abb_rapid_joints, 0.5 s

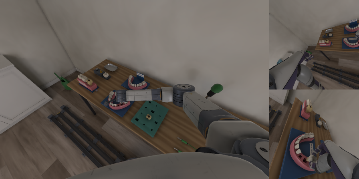R joints 60 17 -91 88 23 -68 67, 564 11 108, 4 -12 -99, 96 27 0, 10, tips 15 29 124, 16 64 125, 7 45 63, -10 42 56, -22 42 51. L joints -26 76 69 123 87 -97 20, 372 457 498, 0 0 -100, -100 0 0, 96, tips 15 12 123, 21 -106 124, 4 -106 125, -13 -107 122, -28 -104 102. Torso joints 797. Base. Head -11 50. Camera 126 -14 744, 64 -12 -76, -19 -98 0
T_ROB_R: MoveAbsJ [59.9,16.7,-91.1,87.6,23.4,-68.5,66.9], vmax, fine, tool0;
T_ROB_R: g_MoveTo 10.2;
T_ROB_R: Set_thumb [14.9,29.2,124.4];
T_ROB_R: Set_index [15.9,64.0,125.4];
T_ROB_R: Set_middle [6.7,44.7,62.7];
T_ROB_R: Set_ring [-9.8,42.1,56.0];
T_ROB_R: Set_little [-22.0,41.6,51.2];
T_ROB_L: MoveAbsJ [-26.5,76.0,69.1,122.6,87.4,-97.5,19.5], vmax, fine, tool0;
T_ROB_L: g_MoveTo 96.0;
T_ROB_L: Set_thumb [15.0,12.0,123.1];
T_ROB_L: Set_index [21.1,-105.7,124.2];
T_ROB_L: Set_middle [4.0,-106.2,125.3];
T_ROB_L: Set_ring [-12.6,-106.9,121.5];
T_ROB_L: Set_little [-28.2,-104.4,102.2];
Set_torso [796.7];
Set_base [0.0,0.0,0.0];
Set_head [-11.1,49.6];

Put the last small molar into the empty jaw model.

T_ROB_R: MoveAbsJ [59.5,16.5,-91.2,87.1,23.1,-67.9,66.8], vmax, fine, tool0;
T_ROB_R: g_MoveTo 0.0;
T_ROB_R: Set_thumb [17.9,46.1,119.4];
T_ROB_R: Set_index [17.5,47.6,119.7];
T_ROB_R: Set_middle [6.6,44.9,63.4];
T_ROB_R: Set_ring [-9.8,43.1,56.0];
T_ROB_R: Set_little [-21.7,41.6,51.2];
Set_base [0.1,0.1,0.0];
Set_head [-11.0,49.6];
